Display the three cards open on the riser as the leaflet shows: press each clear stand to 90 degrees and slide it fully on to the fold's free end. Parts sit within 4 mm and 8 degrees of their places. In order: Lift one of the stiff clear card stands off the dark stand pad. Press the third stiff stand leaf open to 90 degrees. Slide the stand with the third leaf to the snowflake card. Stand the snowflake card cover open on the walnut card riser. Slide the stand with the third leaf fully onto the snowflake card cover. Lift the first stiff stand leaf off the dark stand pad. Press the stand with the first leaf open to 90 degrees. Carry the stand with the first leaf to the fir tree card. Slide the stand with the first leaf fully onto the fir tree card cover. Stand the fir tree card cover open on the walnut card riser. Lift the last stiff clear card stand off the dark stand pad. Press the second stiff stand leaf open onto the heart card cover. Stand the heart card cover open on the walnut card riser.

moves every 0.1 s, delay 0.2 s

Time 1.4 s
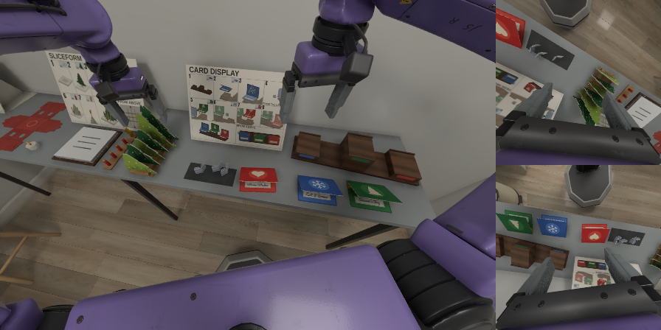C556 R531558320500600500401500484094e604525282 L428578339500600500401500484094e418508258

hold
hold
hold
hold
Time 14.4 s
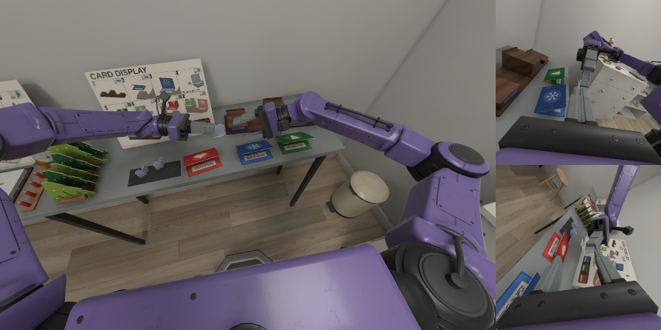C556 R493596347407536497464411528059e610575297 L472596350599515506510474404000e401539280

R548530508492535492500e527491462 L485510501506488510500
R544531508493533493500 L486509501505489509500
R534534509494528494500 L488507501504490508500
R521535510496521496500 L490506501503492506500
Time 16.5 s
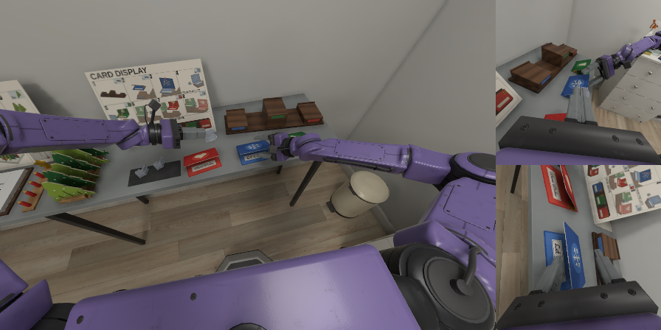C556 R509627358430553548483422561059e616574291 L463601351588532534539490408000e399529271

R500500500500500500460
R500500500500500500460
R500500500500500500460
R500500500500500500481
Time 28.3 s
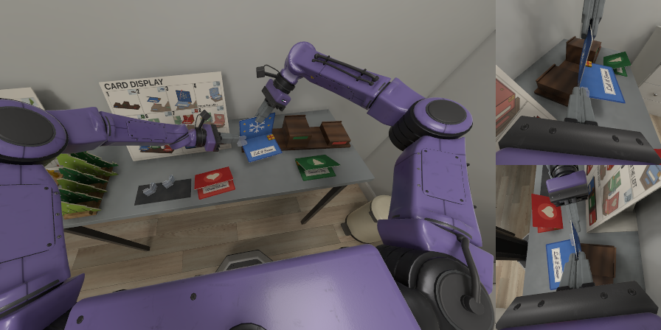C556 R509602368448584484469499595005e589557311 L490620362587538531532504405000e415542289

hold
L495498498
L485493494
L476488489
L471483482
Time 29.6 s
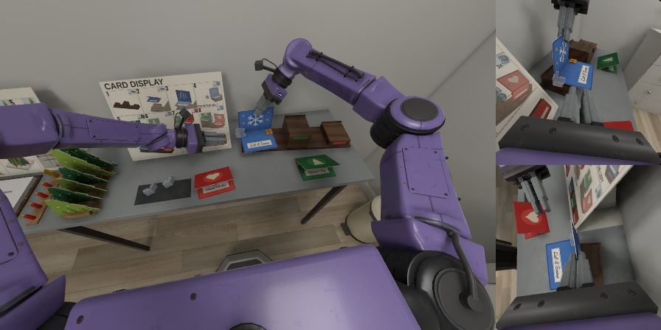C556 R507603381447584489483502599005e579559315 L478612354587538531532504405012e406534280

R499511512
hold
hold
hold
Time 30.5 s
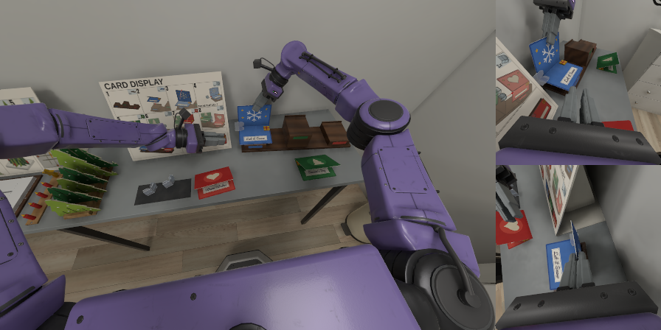C556 R507607391446584495495503600005e569562317 L477612354587538531532504405012e406534280

hold
R500501500500500500520
R500500500
hold
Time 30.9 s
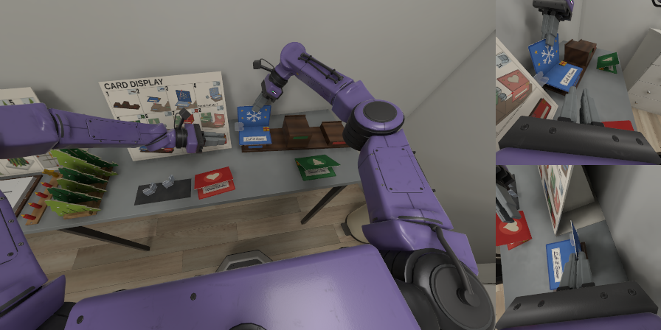C556 R506609392446584494496505600005e567563317 L477612354587538531532504405012e406534280

hold
R501498500
R506490500
R512481501
R515476502
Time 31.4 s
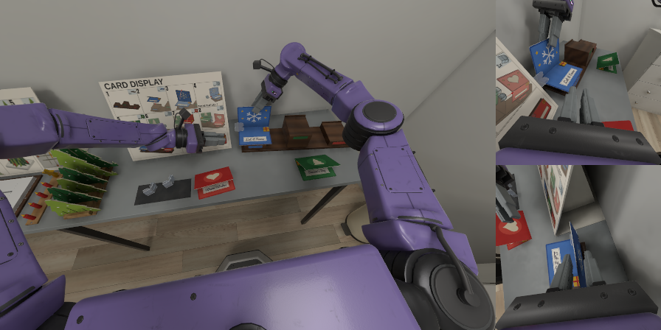C556 R506609392446584494496505600025e567563317 L477612354587538531532504405012e406534280

R515477501
R510485501
hold
R502497500
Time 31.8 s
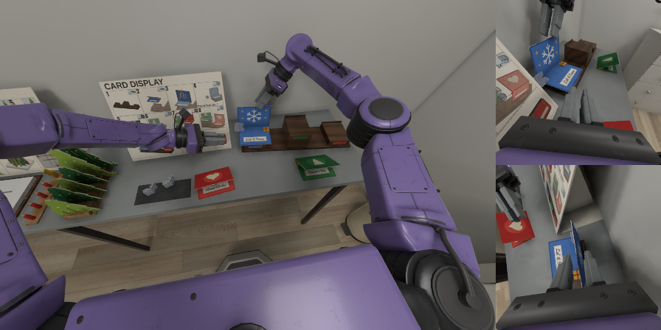C556 R510602392446584494496505600025e569560317 L477612354587538531532504405012e406534280

hold
hold
hold
R501491493
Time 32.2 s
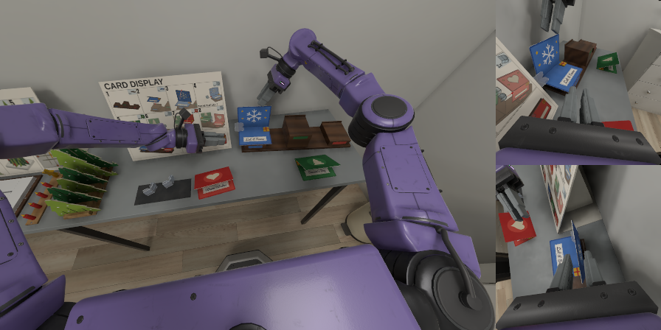C556 R512600393446584494496505600025e569559317 L477612354587538531532504405012e406534280

R502483487
R503479484e525491493
R503480485e521492493
R502487490
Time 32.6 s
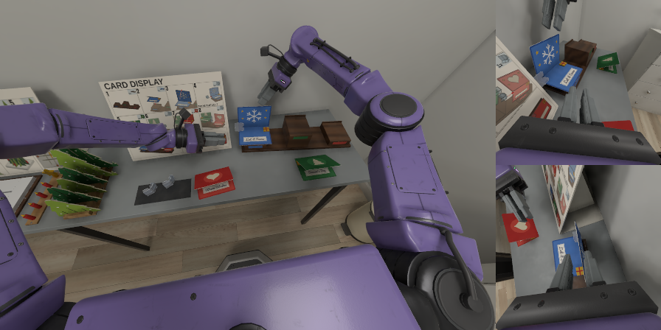C556 R512597390446584494496505600025e572557316 L477612353587538531532504405012e406534280

hold
R500498498
hold
hold
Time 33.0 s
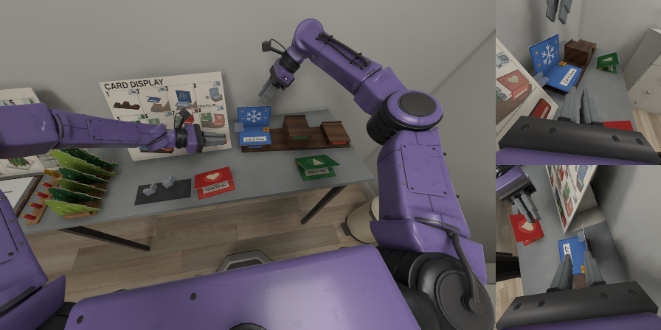C556 R513593387446584494496504600025e577555315 L477612354587538531532504405012e406534280

hold
L500499499501501500500
L501498497502503500500
L503495492504507501500
L505491485507513502500e496499496
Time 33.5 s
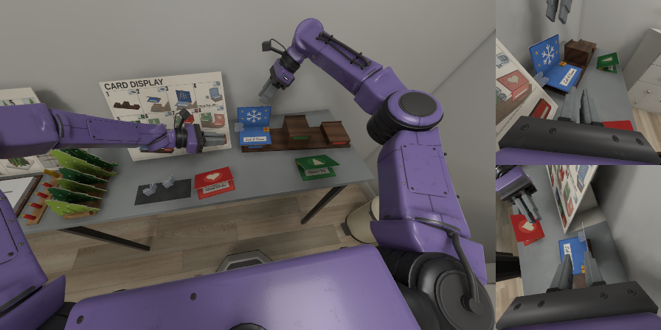C556 R513593387446584494496505600025e577555314 L477612353587538531531504405012e406534280

L506488477511520504500e491500494
L505486469515526505500e486502492
L500487464518531507500e484502491
L493489460520535510500e482503489
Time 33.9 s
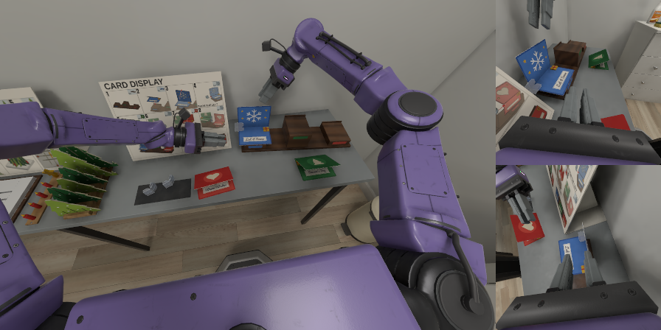C556 R513593387446584494496505600025e577555314 L479609348590538520516513402012e405533279

L484493460522538513500e480504488
L474498463524539517500e479505487
L463504468524538520500e479505486
L454508476525536523500e480505485
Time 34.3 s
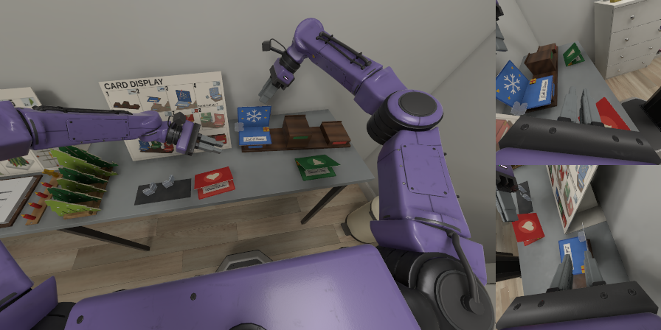C556 R513593387446584494496505600025e577555314 L477606336588547495476535409012e399534275

L446509486524533525500e481505485
L442509495523529526500e483506486
L441507503521524526500e485505487
L443505507518519525500e487505488
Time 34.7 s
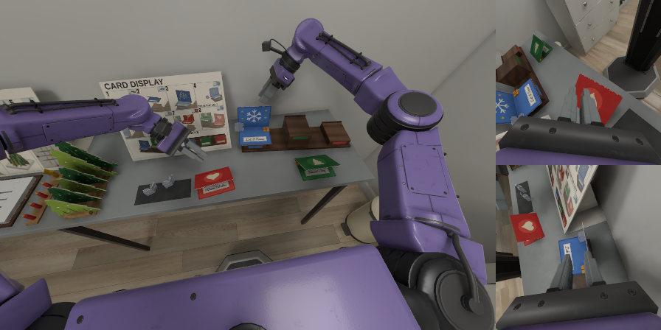C556 R513593387446584494496505600025e577555315 L462608328568570480435546439012e392536270

L449502510515515522500e490504491
L459500510512511518500e492503493
L471499508508507513500e495502495
L484499505
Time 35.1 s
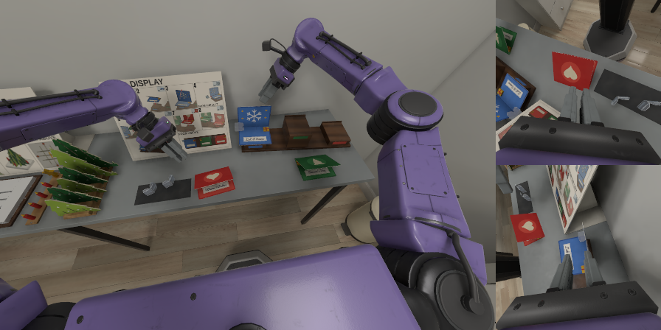C556 R513593387446584494496505600025e577555315 L444609330543589484414536463012e387537266

hold
hold
hold
R499500494495500506522 L494506497503505504507
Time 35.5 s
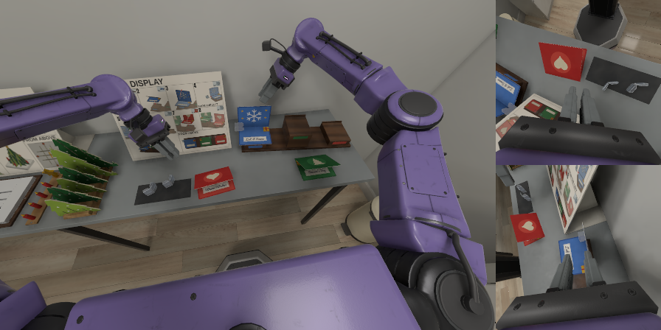C556 R513593387446584494496505600025e577555314 L439609332535593487410530469012e386538265

R499500487489499512500 L488513494506511507500
R499501478483498519500 L480522491510518512500
R499500474479498523500 L476527490512522514500
R499500472477497525500 L475529490513524515500
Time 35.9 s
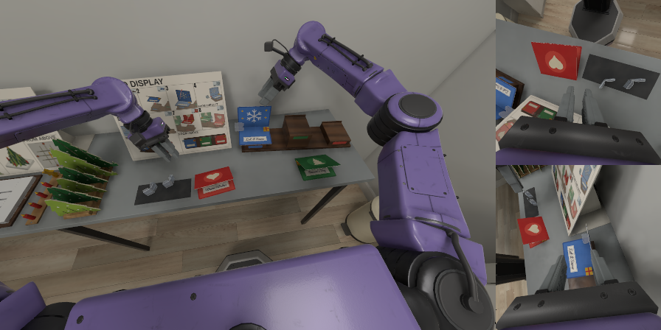C556 R512593385440579488495511599047e578557315 L437611331530595489407527476019e386538264

R499500474478497524500 L476529491512522514500
R499499479482498520500 L483528493509516510500e491509494
R500499484486498514500 L490524496505509506500e494509498
R500499490491499509500 L496517498502504503500e497507501
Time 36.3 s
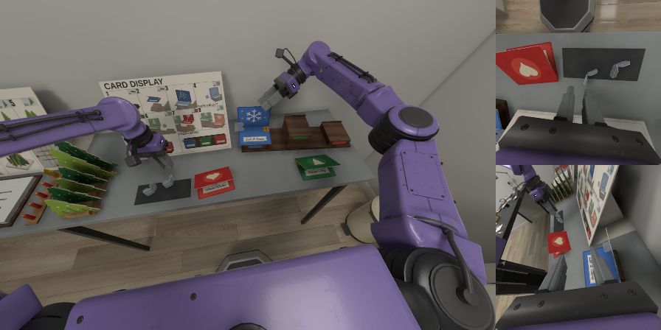C556 R512593376423556470487532594047e583564314 L428621328512599497401512504019e383539261

hold
L499503499
hold
hold
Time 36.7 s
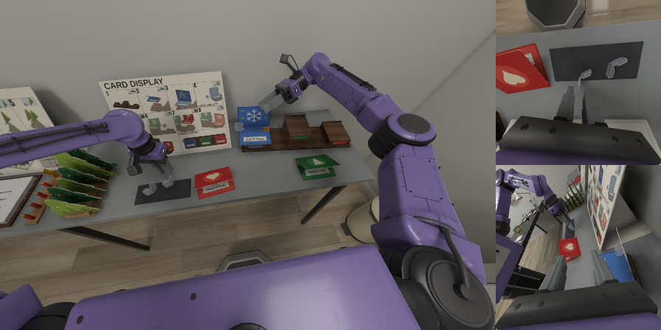C556 R512593373418544464482540590047e585568313 L427626327509600499401509510019e381541261

hold
hold
L501507500
L502514500
L502520499
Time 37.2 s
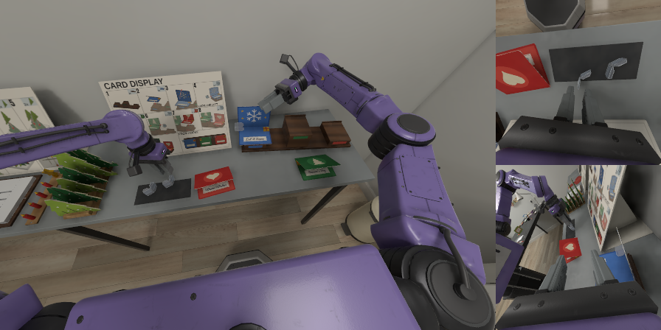C556 R512593373418544464482540590047e585568314 L427626327508600499401508510019e381541261

L502520500
L502518500
L502516500
L501511499
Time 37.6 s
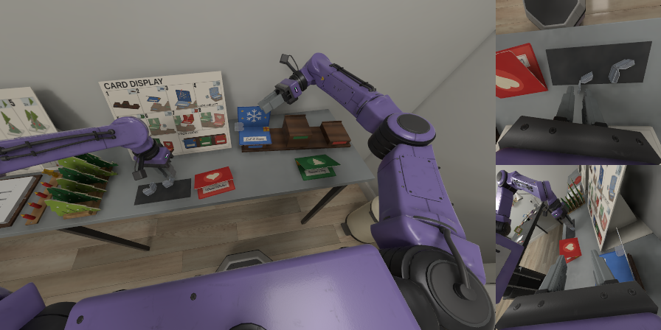C556 R512593373418544464482540590047e585568314 L427632327508600499401508510019e382543262

L500506499
hold
L500500500501499500481
hold
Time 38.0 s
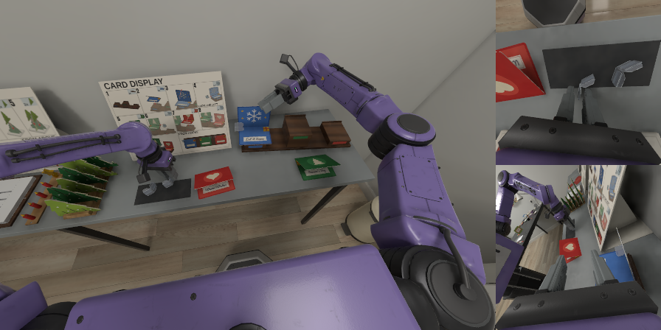C556 R512593373418544464482540590047e585568314 L428636327508600499401508510019e382544264

hold
L500500500500500500500
hold
hold
R500500498499500501500 L500486500e498498496
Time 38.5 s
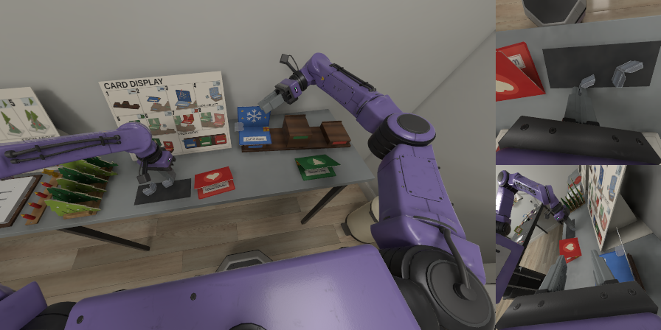C556 R512593373418544464482540590047e585568314 L428636327508600500401508509003e382544264

R499500496497500503500 L501472500501501500500e497493491
R499499493495499505500 L507460502504506499500e496490486
R498499491494499507500 L514458505509513498500e495491485
R498499489492499509500 L523464508513521496500e494497487
R498499488490499510500 L529472511517526495500e492503489
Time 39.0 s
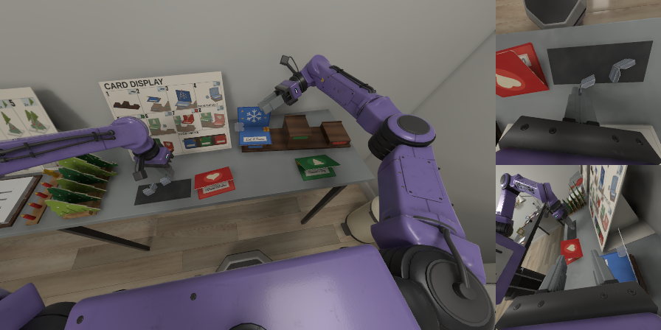C556 R512593372417541463481542589047e586569313 L428629327509600501401509511003e381542261

R498499487489499511500 L532478511520529494500
R498499487489499512500 L533481511521530494500
R497499486490499512500 L534481511522531494500
R497498487490499512500 L535481511522531494500
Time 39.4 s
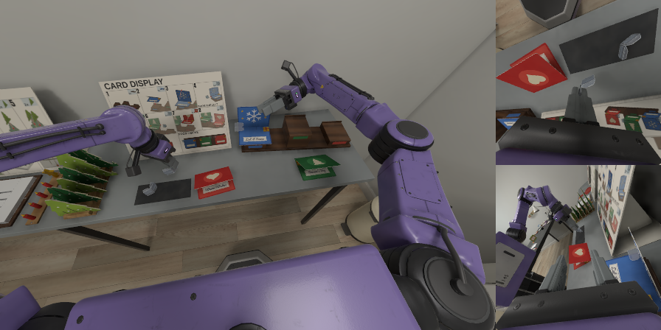C556 R511593368414528458475548584047e588572313 L436619330515598515408509538003e379542258

R497498487490498511500 L535480511522531494500
R497498488490498510500 L535480510522530494500
R496499488491499509500e505516496 L535480509521531494500
R495499488492499508500e505514496 L535480509521531493500
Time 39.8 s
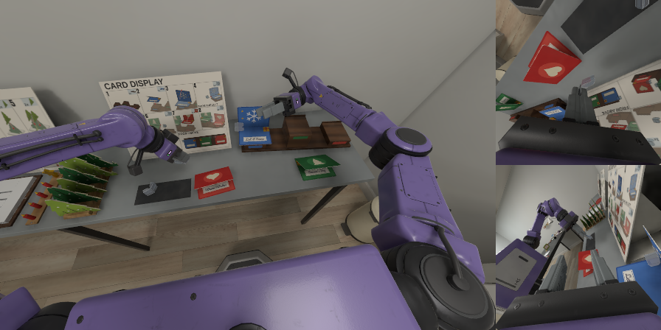C556 R510592364411511455467553578047e590577311 L448612334530591530427501568003e377545256

R493499488493499507500 L535479509522531493500
R492498489494499507500 L535480508522530493500
R490498490495499505500 L535480508522530493500
R489498490496500504500 L535480507521530493500e501521513
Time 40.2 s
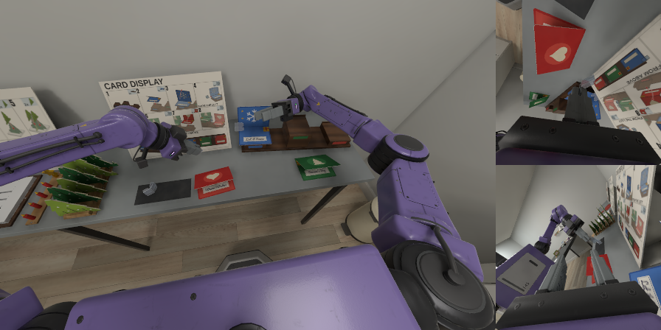C556 R508592360412499453461557572047e591581310 L459606337548580537455486588003e375550257

R488499491 L535479507521531494500e503524517
R488499492 L535479506522531494500e505523518
R487499492500500501500 L535480505522531493500e508525521
R487499493 L534481505521530493500
